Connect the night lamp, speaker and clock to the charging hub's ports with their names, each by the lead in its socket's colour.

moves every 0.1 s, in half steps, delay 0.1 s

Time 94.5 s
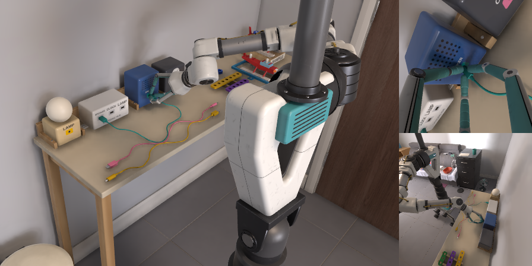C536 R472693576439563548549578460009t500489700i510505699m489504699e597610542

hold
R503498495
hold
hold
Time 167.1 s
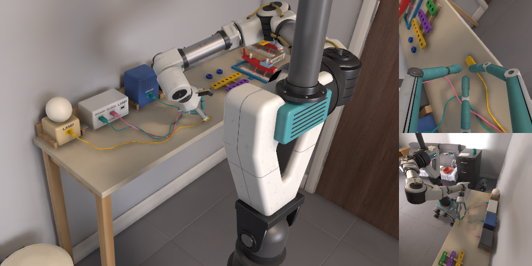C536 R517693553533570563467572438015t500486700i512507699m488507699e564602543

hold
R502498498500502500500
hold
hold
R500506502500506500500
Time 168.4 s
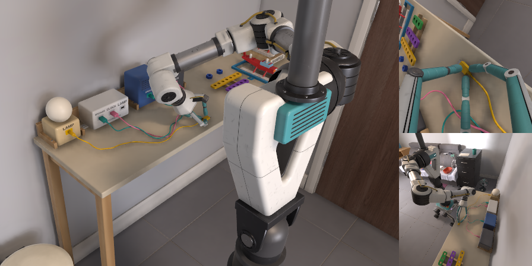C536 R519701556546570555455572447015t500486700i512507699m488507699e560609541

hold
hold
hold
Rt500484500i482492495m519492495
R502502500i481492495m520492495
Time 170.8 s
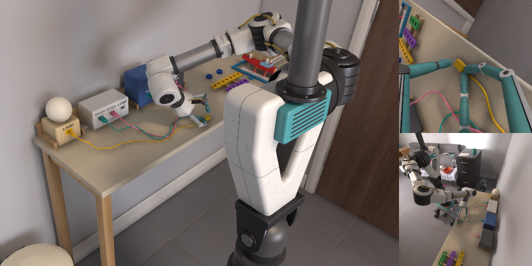C536 R519702556547570554455572447019t500464700i506500699m494500699e560610541

R486440489496480503500
R475440485493470505500
R468444482491460506500
R459450480489454506500
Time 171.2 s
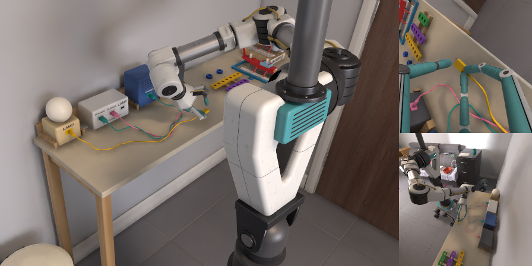C536 R516694555541571557459570442019t500464700i506500699m494500699e562604542

R457454478491452504500e524456506
R453460477491450504500
R448464476492450502500
R446472476492450502500
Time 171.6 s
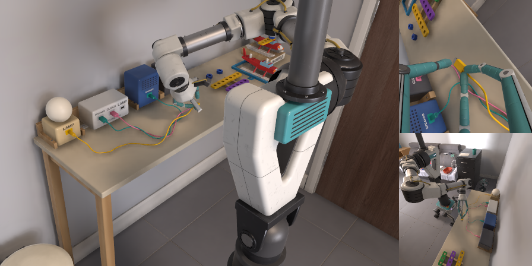C536 R508687552523576561473565429019t500464700i506500699m494500699e566598543

R446478474492450502500
R444482474494450501500
R442488475496450501500
R442492475500450500500
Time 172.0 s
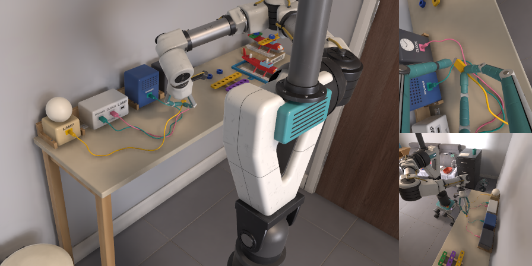C536 R498683549505579562494562422019t500464700i506500699m494500699e568594543

R442498475500450500500e502488500
R442500475502450502500
R442504475504450501500
R444508476507450503500
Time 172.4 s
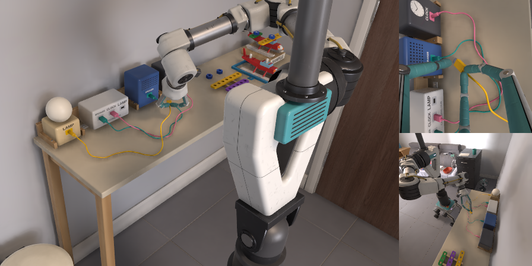C536 R487683545487579560516562423019t500464700i506500699m494500699e567592543

R444512476507450505500
R444516476507450505500
R445518478509450506500e504506499
R446522482509450506500
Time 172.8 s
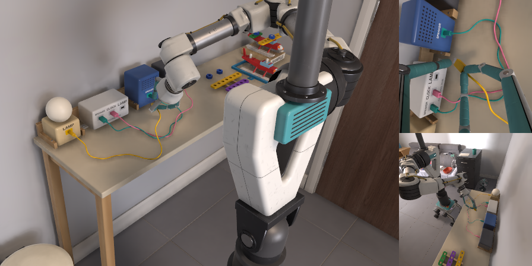C536 R477684541470576557535565433019t500464700i506500699m494500699e568592543

R445522491510452508500
R447524500508456509500
R447524512507464507500
R453520520505476505500
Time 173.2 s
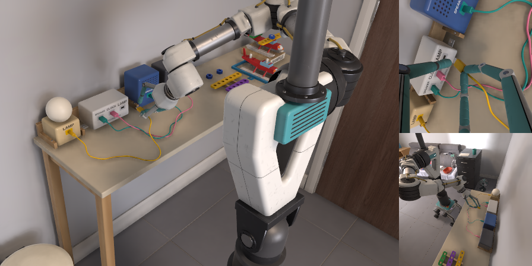C536 R467688539452572551549570448019t500464700i506500699m494500699e569594543

R462514522e489506498
R476508515
hold
hold
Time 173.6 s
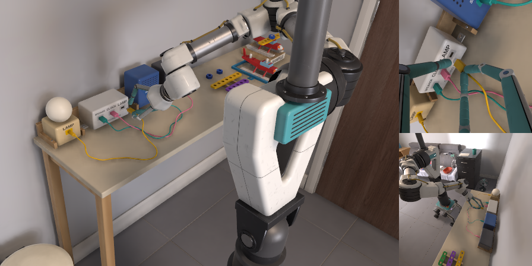C536 R460691543446570547553572454019t500464700i506500699m494500699e568595543

hold
R493500507
R487502515500498500500
R483504516
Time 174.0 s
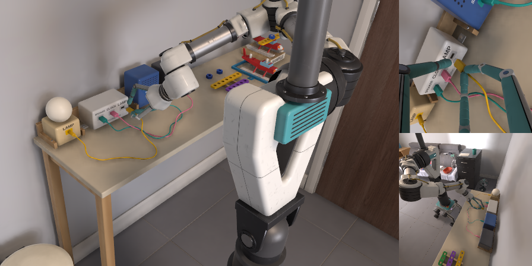C536 R459692544445570547553572455019t500464700i506500699m494500699e567595543

R484504511
R487504505
R490504502
R492502502
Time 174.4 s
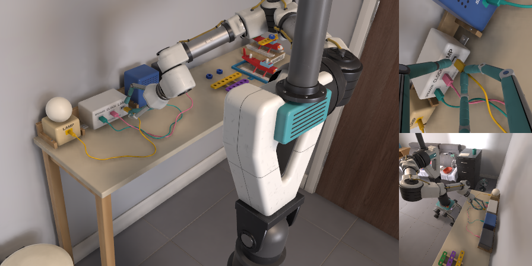C536 R456693546445570546553572455019t500464700i506500699m494500699e566596543

R494502501
hold
hold
hold
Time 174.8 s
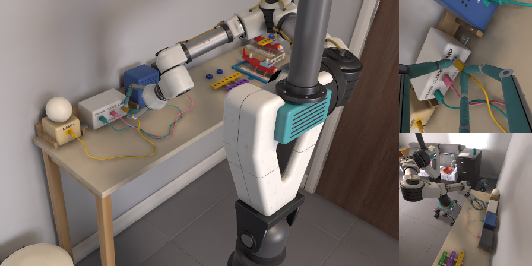C536 R455693546445570546553572455019t500464700i506500699m494501699e565596543

R498496500
R498496500502500500500
R496496503
R496498503
R493496505505500503500
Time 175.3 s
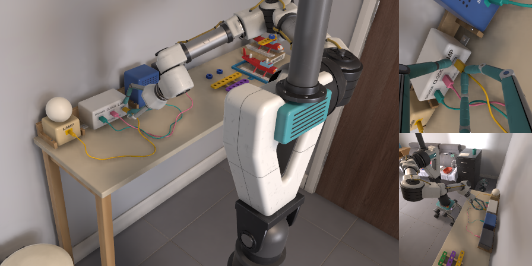C536 R455693547445570547553572455019t500464700i506501699m494502699e565596543

R491494506508500509500
R489492506511500512500
R487490509511500514500e502516500
R486492511511500514500
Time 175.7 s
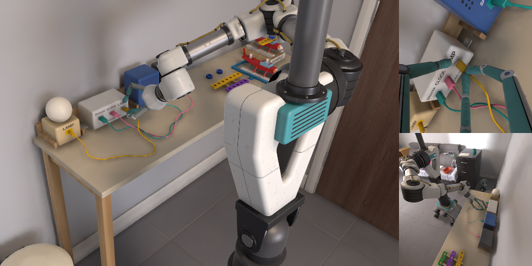C536 R454693547443566549550575458021t500464700i506504699m494505699e566598543

R482492512511500514500i487493495m512493495
R481490516m512491495
R480492514m512493495
R481490516505500505500i487491495m512492495
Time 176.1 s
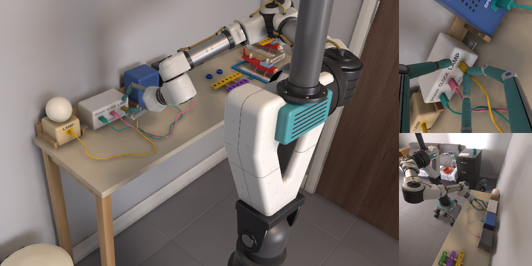C536 R453692548439560551546580461023t500464700i506507699m494507699e566600543

Ri488492495m512492495
R487498509
R493502504
R500504500
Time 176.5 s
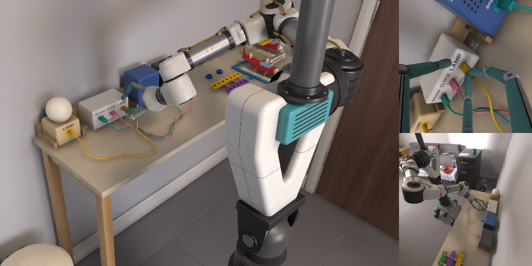C536 R453691548439560552546580462026t500464700i506510699m494509699e566600543

R504504497
R504502497
hold
Ri488496496m512496496
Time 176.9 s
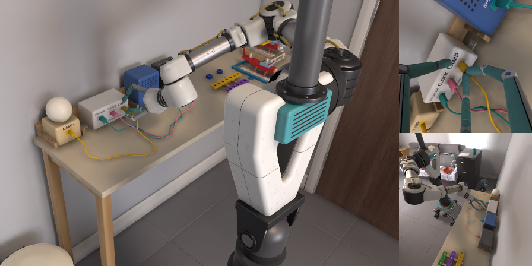C536 R454693548438559552545581462021t500464700i506505699m494504699e567602543

hold
hold
Rt500508500i521511501m479511501
Rt500504500i529515500m472515500
R500498498i529515500m471516500
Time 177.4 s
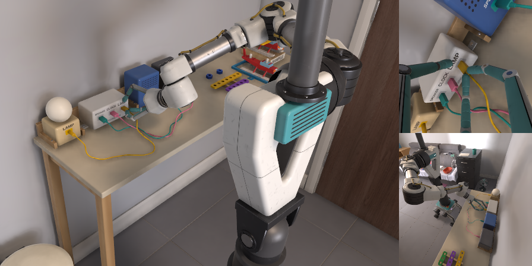C536 R453692548438558553545581463030t500469700i514509699m486509699e567602543

Rt500499500i508504500m492505500
Ri496498501m503498501
Rm507496501
Rm504498500
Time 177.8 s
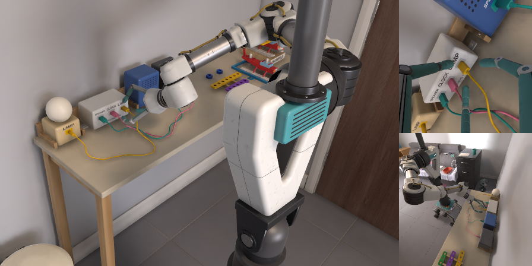C536 R453692548438558553545581463053t500469700i530517700m470517700e567602543

hold
R505490493
R515478485e511484502
R527460474500502498500
R538444464497502495500
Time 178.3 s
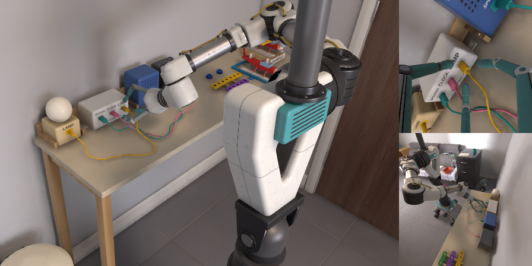C536 R454692548438558553545581463050t500469700i528516700m473516700e568601543

R545432458495500493500
R546426456492500489500e539442502
R548426456489500488500e536438499
R546424456489502486500
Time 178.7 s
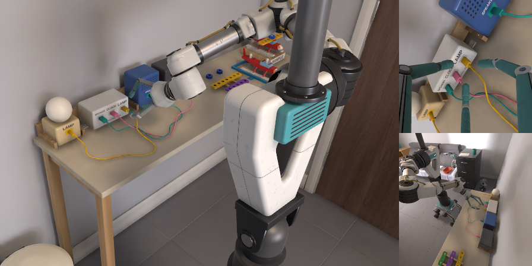C536 R461682542440561551547579460050t500469700i528516700m473516700e572594544

R546426456489502486500
R544424457489502486500
R544426457489500486500e537450493
R541430459491500487500e536450495
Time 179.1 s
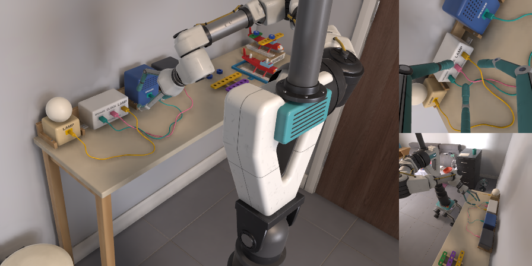C536 R469671535445569548552573455050t500469700i528516700m473516700e578585543

R532444467492500491500e531462494
R520466480
hold
hold
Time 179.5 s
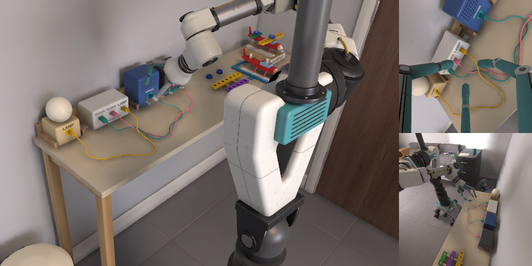C536 R475662529449574544556568452050t500469700i528516700m473516700e582578542

hold
hold
hold
hold
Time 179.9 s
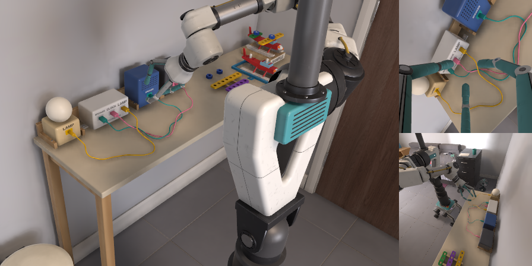C536 R475661529449574544556567452050t500469700i528516700m473516700e582578542

hold
hold
hold
hold
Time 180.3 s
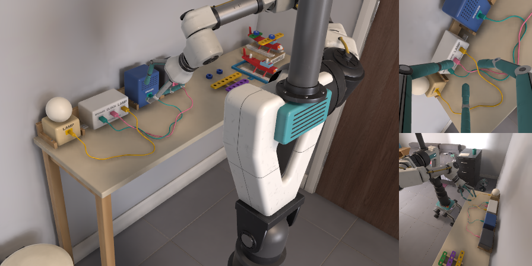C536 R475661529449574544556567452050t500469700i528516700m473516700e582578542

done
